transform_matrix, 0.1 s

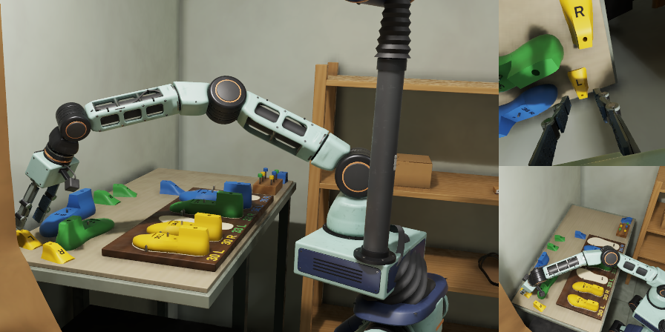R 659 464 86, 49 10 -86, -19 98 0, 50. Base. Camera -472 1195 507, 55 -81 -22, -82 -57 3
matrix: -0.848 -0.194 0.494 0.659 -0.167 0.981 0.099 0.464 -0.504 0.001 -0.864 0.086; gripper: 0.050
base: 0.000 0.000 0.000

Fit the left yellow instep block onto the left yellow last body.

matrix: -0.848 -0.193 0.494 0.662 -0.166 0.981 0.099 0.463 -0.504 0.002 -0.864 0.079
